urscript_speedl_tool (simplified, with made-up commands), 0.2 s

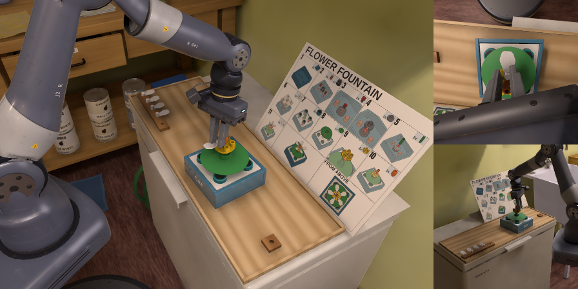R 4 587 672, -12 98 -14, -77 0 64, 15. Base. Camera 746, 0 67 75, 100 0 0

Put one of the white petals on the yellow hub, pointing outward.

speedl(in_tool([0.002, -0.001, -0.015, 0.00, 0.00, 0.00]), a=5)
rq_move(220)
set_base([0.000, 0.000, 0.00])
